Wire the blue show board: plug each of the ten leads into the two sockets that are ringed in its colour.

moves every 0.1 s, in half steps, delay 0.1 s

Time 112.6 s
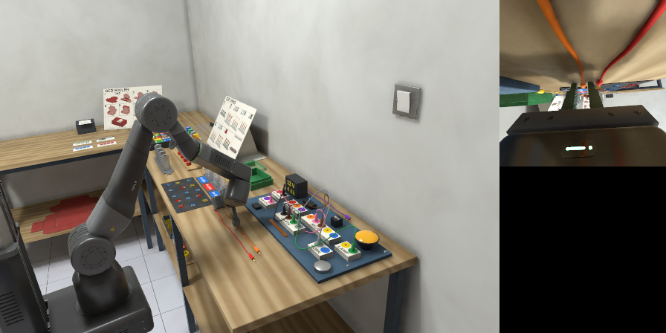C522 R460663561466558574409500459020e429553497

hold
hold
hold
hold
hold
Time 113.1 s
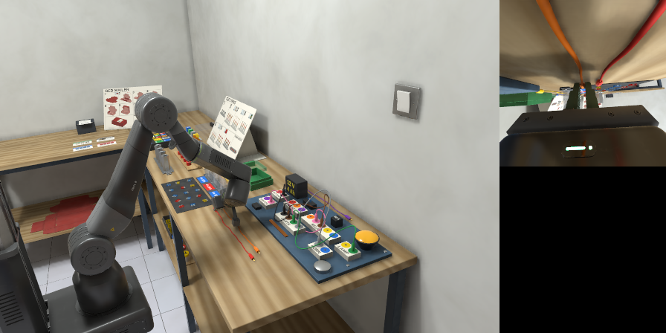C522 R460663561466558574409500459010e429553497

R500496500492498498500
R505478495481496492500
R517458487469488483500
R534444475456480474500
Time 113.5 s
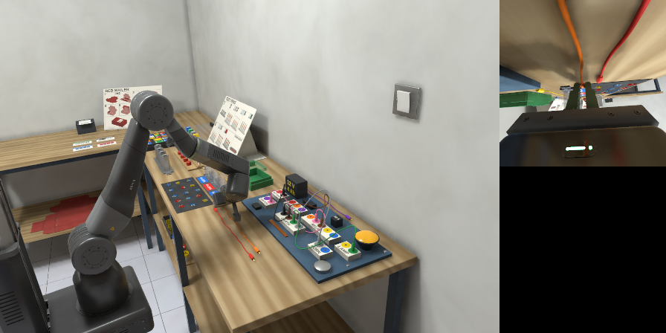C522 R462659560467568565411500455010e423549497

R552446466451470471500
R566454457454460468500
R576464451460454467500
R581468446464450466500
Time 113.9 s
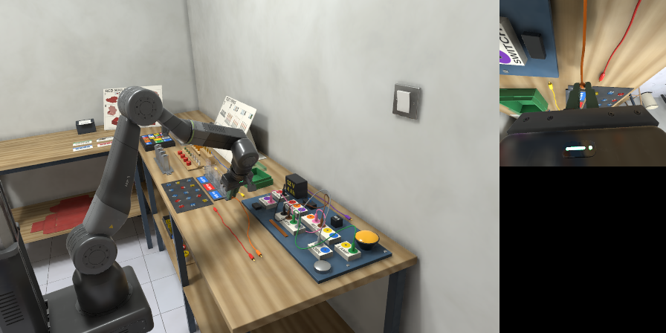C522 R475650552472591531426500433010e419548499

R583470444469450465500
R582470444471450461500
R581470446474450460500
R581470446479448457500
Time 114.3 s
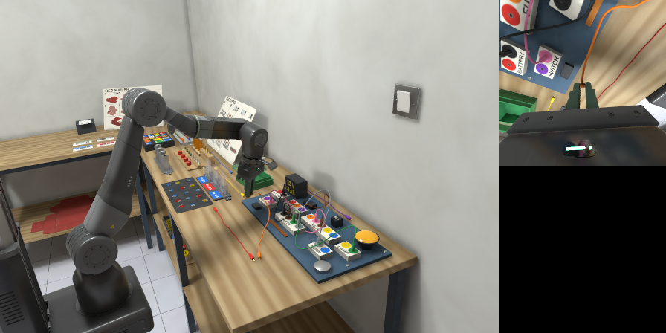C522 R492643540492600504455500411010e420549500

R582470444483448455500
R582468444488450452500
R581470446492450453500
R581472446496450454500
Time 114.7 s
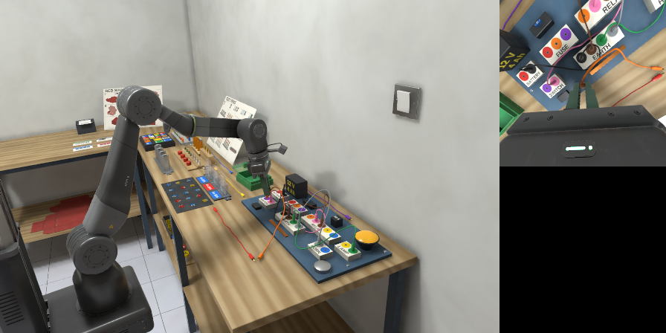C522 R510637529525597498490500400010e417546496

R582480450499452455500
R583490456505456458500
R578510468505466466500
R572530481503476476500
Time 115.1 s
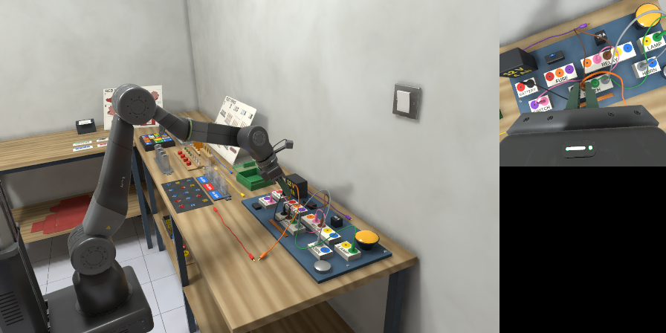C522 R527635521550586511521501402010e418545490

R559544494503486486500
R545546501501494494500
R532544505501498496500
R523538505500498498500
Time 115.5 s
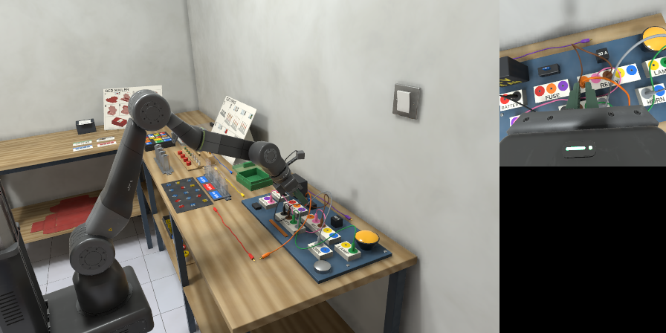C522 R538645521555582516528500404010e428551492

R516530503
R512522503
R506514499
hold
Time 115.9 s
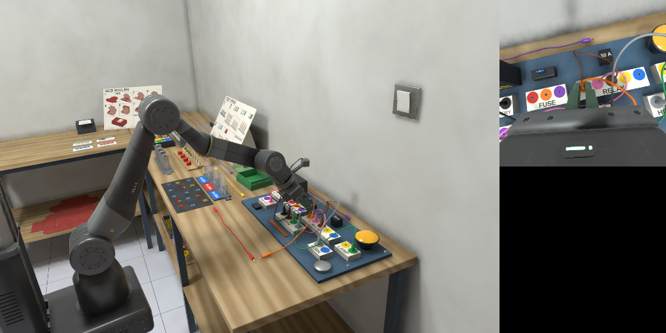C522 R541650521555582516528500404010e432554494

hold
hold
hold
hold
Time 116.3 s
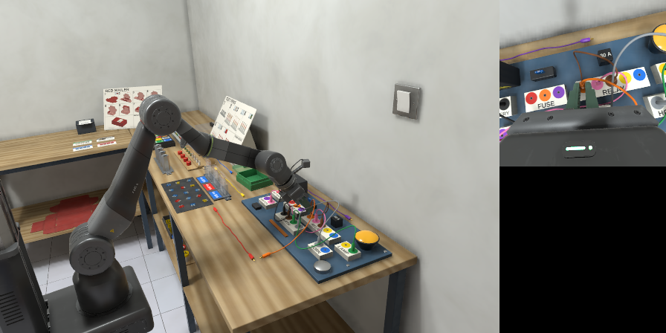C522 R541650521555582516528500404010e432554494

hold
hold
R498472500500498500500
R497448497500494500500
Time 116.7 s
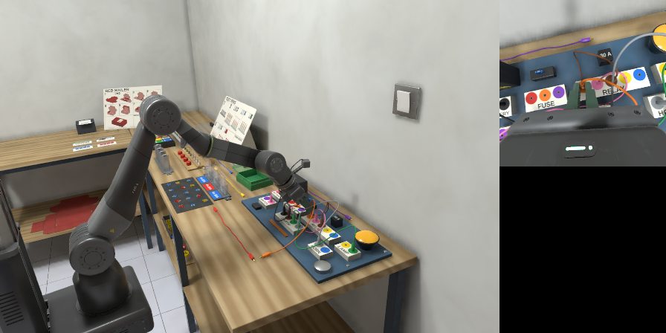C522 R541649521555582516529500404010e431553493

R494448491500472500500
R489466483500450500500
R488482479500436500500
R486494479500432500500
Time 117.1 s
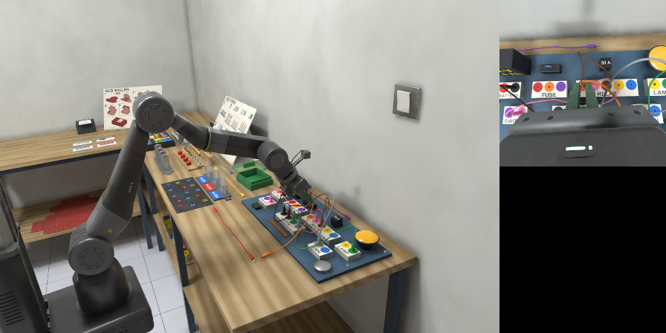C522 R539641518547582532556500417010e429550487

R487514483500436498500
R488532487502448498500
R491542492500468500500
R497546497
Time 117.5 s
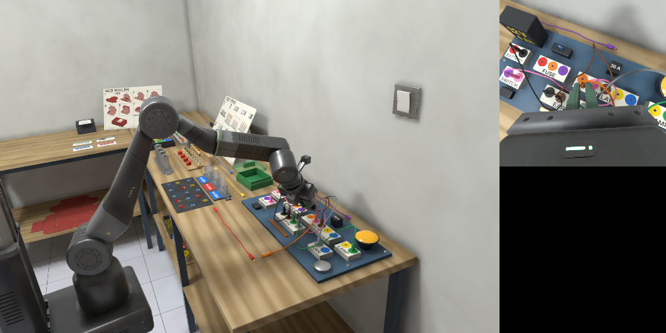C522 R537647515533582548582500443010e436554482

R501530504500496500500
R506512511
R510498519
R511498523
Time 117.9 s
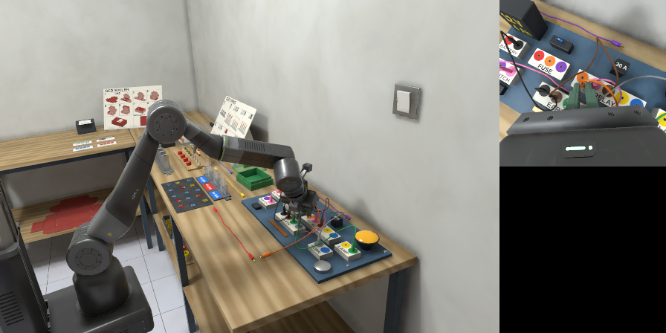C522 R539651518532582548583500445010e439556483

R510500521
R509498516
R506496509
hold
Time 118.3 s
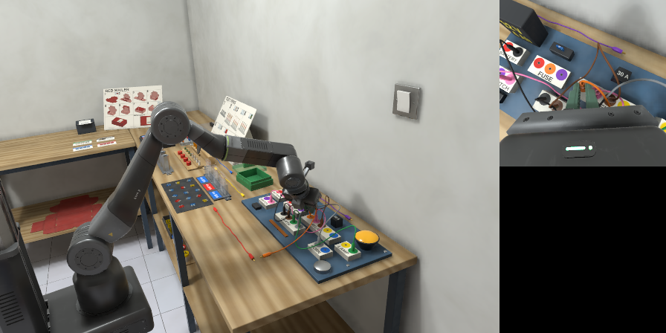C522 R541651521532582548583500445010e441558485

hold
hold
hold
hold
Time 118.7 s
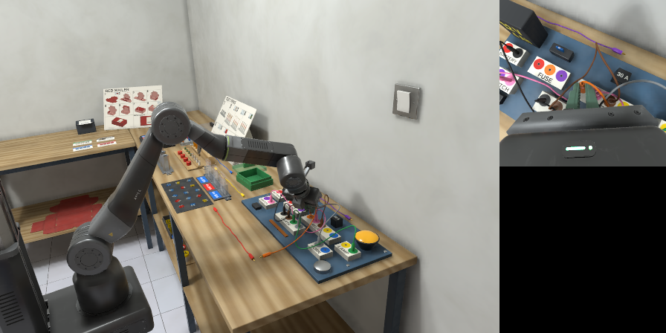C522 R541651521532582548583500445010e441558485

hold
hold
R498500500
R496502499
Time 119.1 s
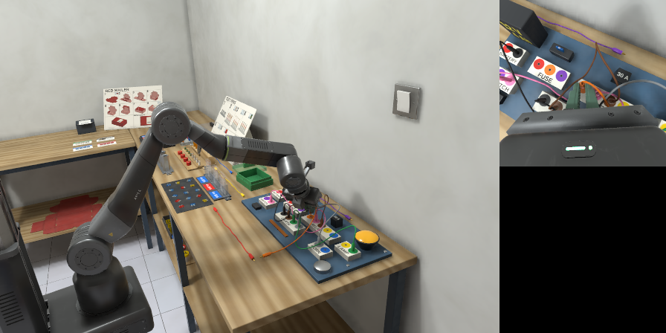C522 R541651521532582548583500445010e441558485

R496506499
R498510500
R498516500
R498520500
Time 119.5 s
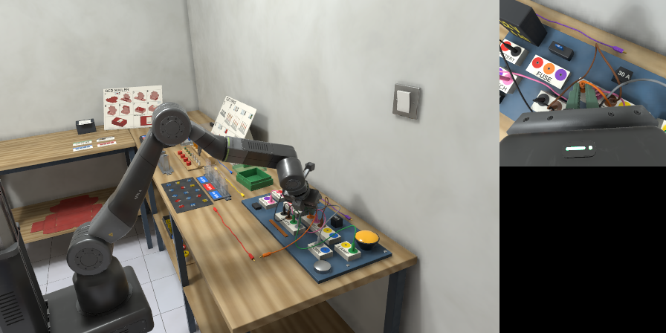C522 R541653521532581548583500445010e441558485

R498528502
R498532502
R498530502
R498522500
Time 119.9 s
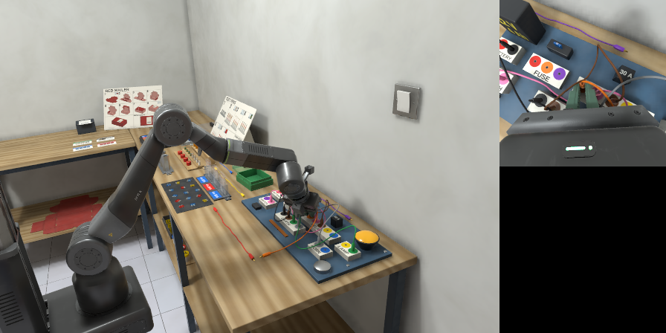C522 R541655521533580549583500445010e442559485

R498512500
R498502500
hold
R498500500
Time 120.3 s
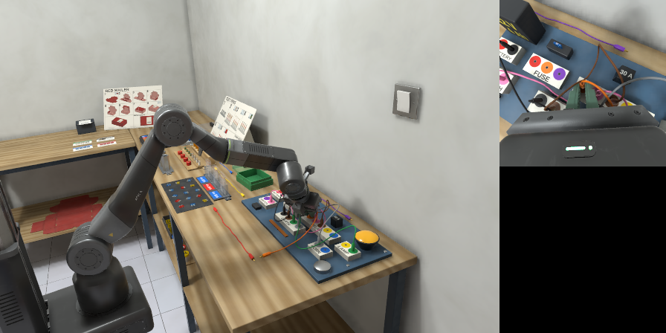C522 R541655521532581549583500445010e442559485

hold
hold
hold
R498500500498500500510
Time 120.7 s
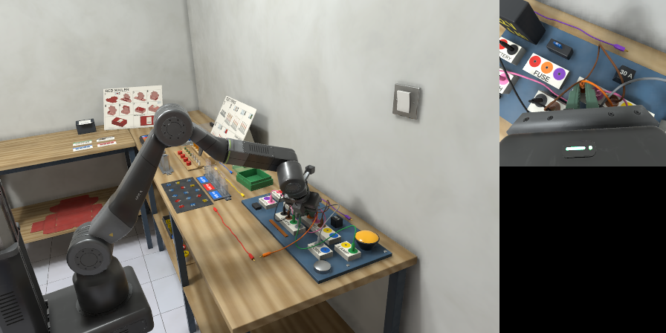C522 R541655521532581549583500445010e442559485

hold
hold
hold
hold
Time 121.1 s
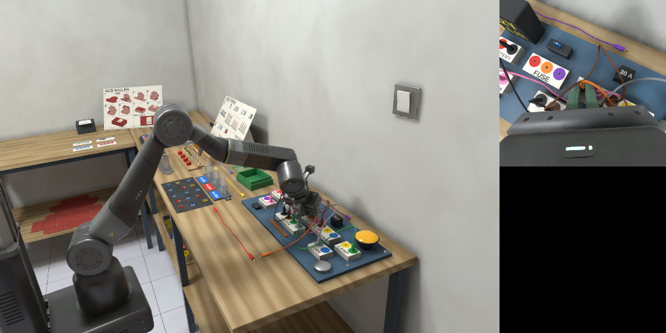C522 R541655521532582548583500445020e442559485

hold
hold
R491484492
R484464480
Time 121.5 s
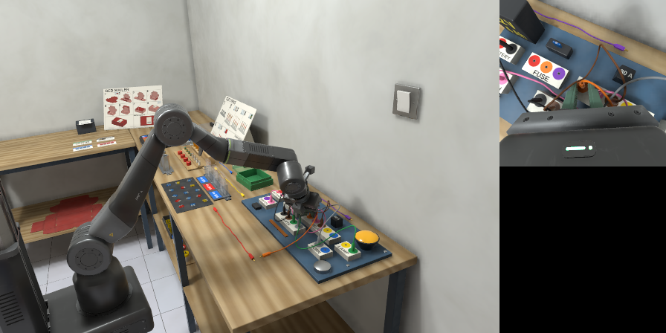C522 R541654520532582548583500445020e441558485

R471434461495500503500
R463410445491500506500
R455400435481504512500
R449406432469508522500
